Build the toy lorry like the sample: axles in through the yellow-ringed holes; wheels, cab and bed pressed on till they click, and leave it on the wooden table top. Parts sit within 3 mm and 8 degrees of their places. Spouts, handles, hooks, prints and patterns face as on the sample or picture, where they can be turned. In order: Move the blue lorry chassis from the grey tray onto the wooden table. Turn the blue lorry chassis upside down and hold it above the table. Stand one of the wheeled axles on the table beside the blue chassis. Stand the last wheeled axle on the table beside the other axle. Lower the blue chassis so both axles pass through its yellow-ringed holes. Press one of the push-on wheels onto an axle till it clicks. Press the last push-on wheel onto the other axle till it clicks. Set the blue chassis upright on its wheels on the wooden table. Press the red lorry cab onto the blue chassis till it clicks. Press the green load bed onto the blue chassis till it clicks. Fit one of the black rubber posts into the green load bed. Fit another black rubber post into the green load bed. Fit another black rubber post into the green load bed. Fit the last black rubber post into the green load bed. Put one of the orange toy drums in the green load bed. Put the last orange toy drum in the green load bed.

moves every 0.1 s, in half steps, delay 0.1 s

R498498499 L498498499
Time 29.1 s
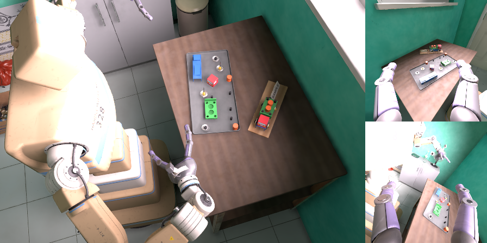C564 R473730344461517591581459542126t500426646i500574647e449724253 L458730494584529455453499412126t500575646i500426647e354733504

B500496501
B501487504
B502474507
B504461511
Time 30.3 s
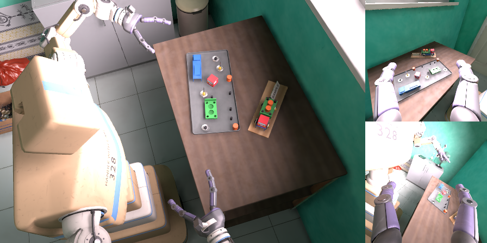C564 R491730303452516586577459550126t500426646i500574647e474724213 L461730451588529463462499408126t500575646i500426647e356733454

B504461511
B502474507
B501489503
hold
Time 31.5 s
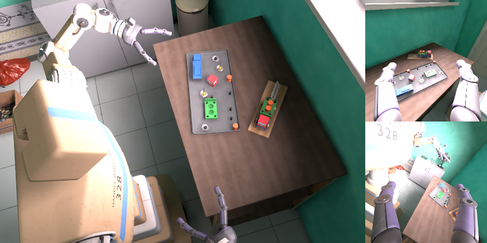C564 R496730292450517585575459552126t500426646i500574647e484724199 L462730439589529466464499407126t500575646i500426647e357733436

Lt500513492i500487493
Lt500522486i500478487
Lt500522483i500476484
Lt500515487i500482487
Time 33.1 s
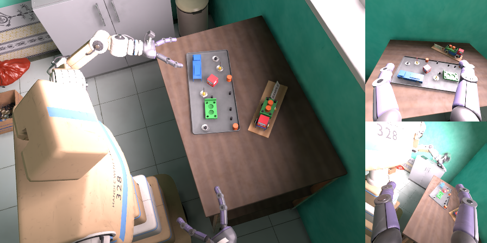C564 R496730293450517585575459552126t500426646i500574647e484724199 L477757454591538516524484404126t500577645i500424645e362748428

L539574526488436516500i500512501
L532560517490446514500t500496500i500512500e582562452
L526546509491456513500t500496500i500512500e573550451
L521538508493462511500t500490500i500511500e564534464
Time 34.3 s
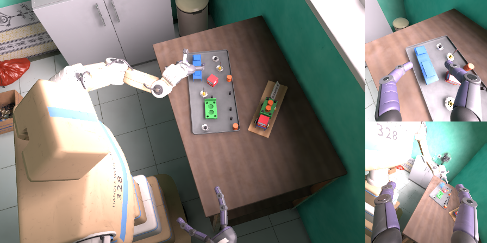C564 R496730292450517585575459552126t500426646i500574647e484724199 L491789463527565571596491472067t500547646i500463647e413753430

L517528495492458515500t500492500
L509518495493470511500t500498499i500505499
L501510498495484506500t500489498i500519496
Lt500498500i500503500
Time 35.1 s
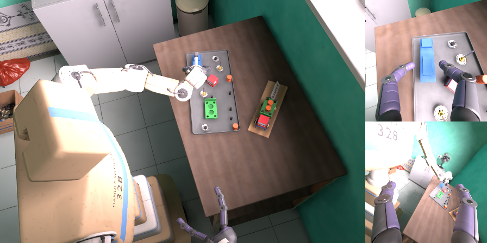C564 R496730292450517585575459552126t500426646i500574647e484724199 L494796462500570571600500500053t500536646i500466647e434750419

Li500499500
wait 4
L496494499
L494494500
hold
hold
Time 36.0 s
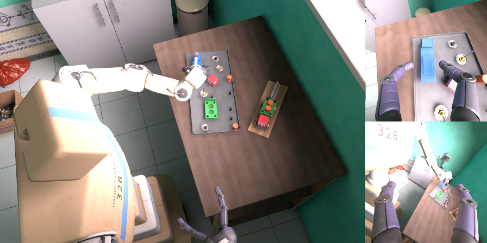C564 R496730292450517585575459552126t500426646i500574647e484724199 L494795462500570571600500500054t500536646i500465647e433750420

hold
hold
hold
L498496499
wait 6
L500512513
L501526525
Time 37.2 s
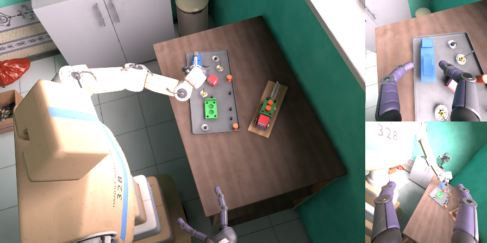C564 R496730292450517585575459552126t500426646i500574647e484724199 L494795462500570571600500500054t500536646i500465647e433749420

L499538530
L499538530500500500500t500495500i500505500
L497536526
L498530521t500495500i500505500
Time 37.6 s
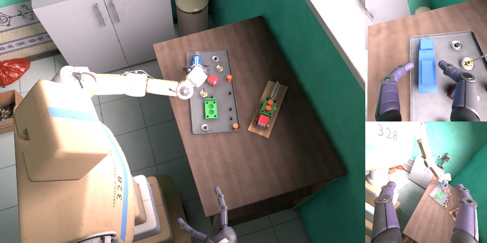C564 R496730292450517585575459552126t500426646i500574647e484724199 L495803468500570571600500500050t500534646i500467647e434753415

L497516511t500495500i500505500
L497506503t500495500i500505500
L496498501t500495500i500505500
Lt500500499i500505500
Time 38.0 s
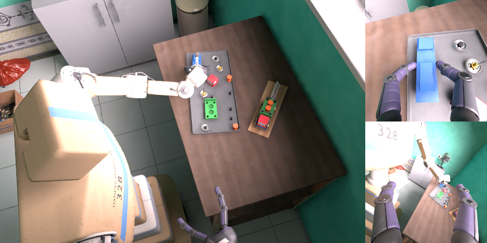C564 R496730292450517585575459552126t500426646i500574647e484724199 L495807470500570571600500500039t500528646i500472647e434754412

Lt500496499i500506499
Lt500490497i500515495
Lt500483495i500522492
Lt500482494i500524491
Lt500482494
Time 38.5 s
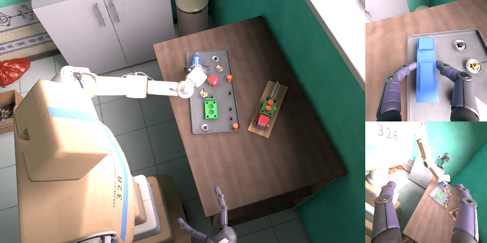C564 R496730292450517585575459552126t500426646i500574647e484724199 L495807471500570571600500500035t500527646i500475646e434754412

hold
hold
L498476499t500483495
L496456493500502500500
L492436475501512498500
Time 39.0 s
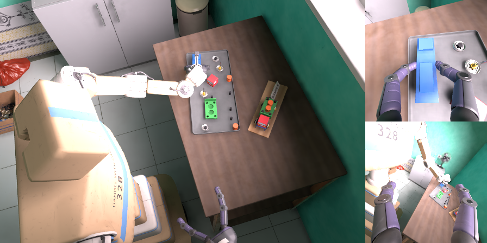C564 R496730292450517585575459552126t500426646i500574647e484724199 L495804470500570571600500500035t500526646i500475646e434754413

L485432452503522497500e463484564
L481444431503530497500e458470576
L477460417502536499500e459458577
L476470413502538499500e468450566
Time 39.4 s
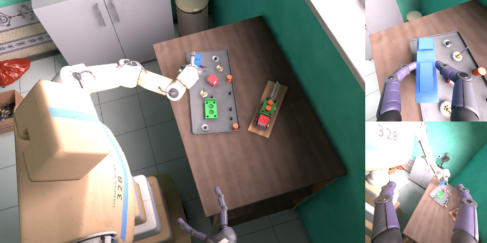C564 R496730292450516585575459552126t500426646i500574647e484724199 L493793460514569571599498483035t500526646i500475646e427750425

L477472411502538499500e480448556
L482474414501536498500
L486478414501538498500
L493484414502538499500e511466515
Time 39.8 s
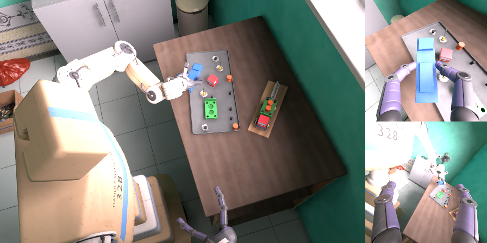C564 R496730292450517585575459552126t500426646i500574647e484724199 L489788442533567566590497457035t500526646i500475646e422739438

L501488416502538499500e518474505
L512492415500540500500e520488496
L517498418500540500500
L523504418501538502500
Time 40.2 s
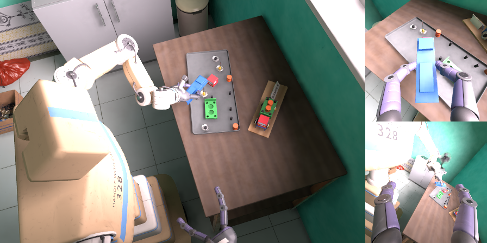C564 R496730292450517585575459552126t500426646i500574647e484724199 L491787425550566556576498435035t500526646i500475646e425733440

L530506420501538502500
L534510420499540502500
L537512422498540501500
L539512421498540501500
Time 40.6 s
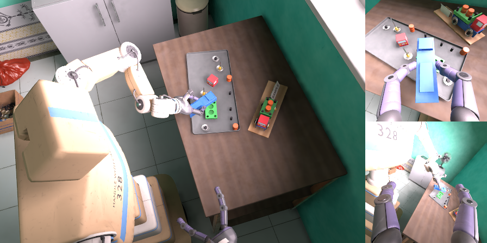C564 R496730292450517585575459552126t500426646i500574647e484724199 L499789408562567540555499416035t500526646i500475646e427738436

L539512423500538500500
L537514428501538502500
L537514430502538499500
L537516430500538500500
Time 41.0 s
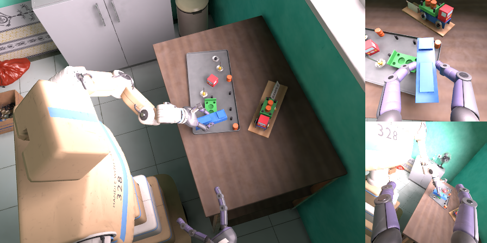C564 R496730292450517585575459552126t500426646i500574647e484724199 L508792392569569522530500405035t500526646i500475646e416760419

L538514428500538500500
L538516428501538502500
L538514428501538502500e515514424
L537514430498538501500e525506438
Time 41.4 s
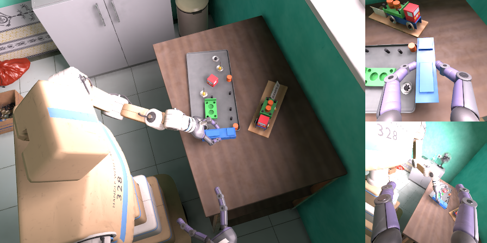C564 R496730292450517585575459552126t500426646i500574647e484724199 L516796377572570504505501400035t500526646i500475646e411770399

L533516436498534501500e528500449
L522522456498524501500
L510524478
L500516494
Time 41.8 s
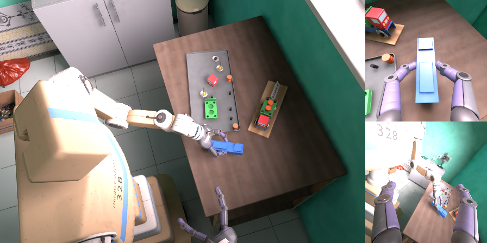C564 R496730292450516585575459552126t500426646i500574647e484724199 L522800365570571489484500401035t500526646i500475646e416770389

hold
L496498501500502500500
hold
hold
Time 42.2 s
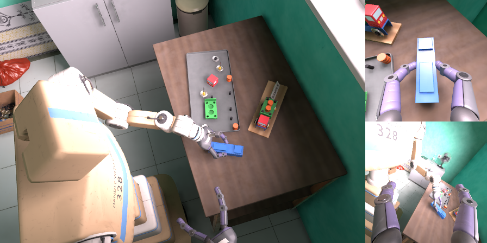C564 R496730292450516585575459552126t500426646i500574647e484724199 L522802365570571488483500401035t500526646i500475646e416771388

hold
hold
L499496502
L501496502
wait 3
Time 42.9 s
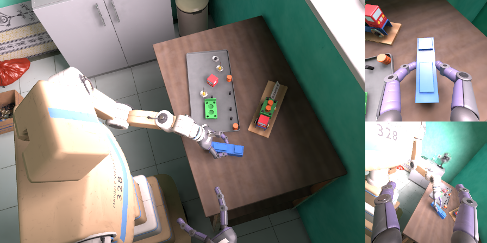C564 R496730292450516585575459552126t500426646i500574647e484724199 L523802365570571488483500401035t500526646i500475646e416770388

L496506501
L496518499499498498500
L496522499
L496518499501500498500
L496510501
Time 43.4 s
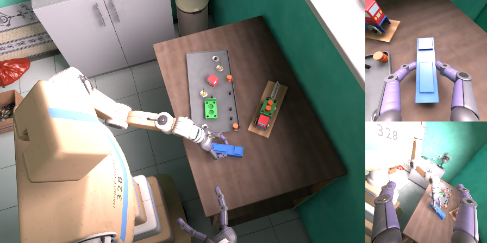C564 R496730292450517585575459552126t500426646i500574647e484724199 L523805365570570489484500401035t500526646i500475646e416771389

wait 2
L498496501
Lt500487496i500519494
Lt500496499i500507499
L498494501t500501500i500499500
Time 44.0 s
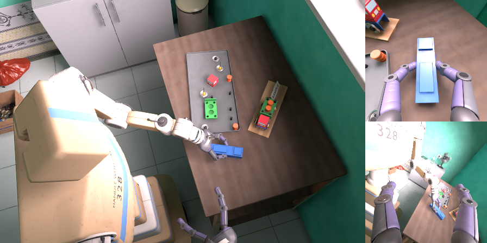C564 R496730292450516585575459552126t500426646i500574647e484724199 L522807365571570489484501401035t500526646i500474646e415771389

Lt500503500i500497500
Lt500505500i500495500
Lt500509500i500491500
Lt500507500i500493500
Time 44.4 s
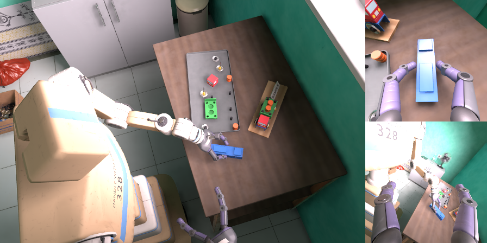C564 R496730292450516585575459552126t500426646i500574647e484724199 L523807365571570489484501401043t500531646i500470647e415771389

Lt500504500
Li500499500
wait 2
Rt500498499i500502499
Rt500491495i500509495
Rt500482488i500519489
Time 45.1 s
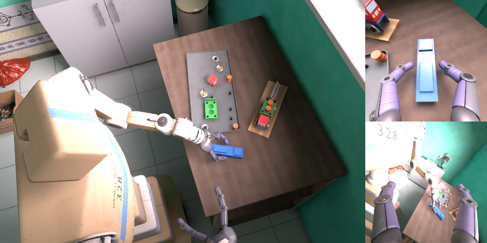C564 R496730292450516585575459552126t500425646i500574646e484724199 L523807365571570489484501401054t500536646i500465647e415771389

Rt500477483i500525484
Rt500481485i500521486
hold
hold
